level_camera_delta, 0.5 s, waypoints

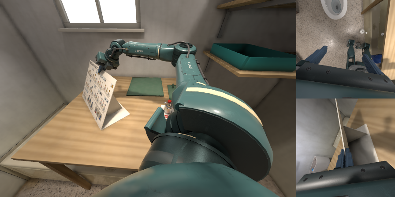R -287 234 574, -71 67 24, 66 50 57, 3. L -380 143 -194, 0 100 0, 49 0 87, 110. Base. Head -61 38. Camera 1306, 0 61 79, 100 0 0

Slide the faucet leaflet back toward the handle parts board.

R563500501500450500498 L500500500 B500500500
